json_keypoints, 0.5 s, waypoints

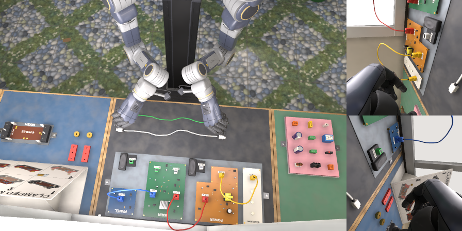R 423 -200 130, -1 -74 -67, 100 -2 1, 24, tips 15 20 125, 16 74 126, 6 43 75, -10 40 66, -22 39 60. L 419 206 128, 8 74 -67, -99 11 0, 24, tips 16 -20 125, 15 -74 126, 6 -44 74, -10 -40 66, -22 -39 59. Base. Camera 791 61 1092, -38 -5 -92, -9 100 -1
{"right": {"points": [424.3, -111.1, 210.6, 401.4, -200.1, 130.3, 445.5, -200.7, 130.6], "thumb": [15.1, 19.6, 124.8], "index": [15.6, 73.9, 125.7], "middle": [6.0, 43.3, 74.5], "ring": [-9.7, 40.2, 66.0], "little": [-21.5, 39.2, 59.9]}, "left": {"points": [408.5, 117.7, 208.5, 396.8, 208.6, 127.9, 440.6, 203.7, 128.2], "thumb": [15.7, -19.7, 124.8], "index": [15.0, -73.9, 125.7], "middle": [6.5, -43.7, 74.0], "ring": [-9.9, -40.1, 65.8], "little": [-21.5, -39.1, 59.5]}, "base": [0.0, 0.0, 0.000]}

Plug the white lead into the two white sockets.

{"right": {"points": [427.9, -114.1, 208.6, 404.8, -202.8, 128.1, 448.5, -203.5, 128.2], "thumb": [15.2, 20.1, 124.4], "index": [15.5, 73.8, 125.7], "middle": [5.9, 43.5, 74.1], "ring": [-10.5, 40.3, 65.6], "little": [-21.4, 39.2, 60.0]}, "left": {"points": [412.1, 114.5, 207.4, 400.2, 205.6, 127.2, 443.8, 200.8, 127.2], "thumb": [16.3, -20.3, 124.6], "index": [15.0, -73.7, 125.7], "middle": [6.4, -43.9, 74.1], "ring": [-10.2, -40.3, 65.7], "little": [-21.3, -38.9, 59.4]}, "base": [2.3, -2.0, 0.000]}
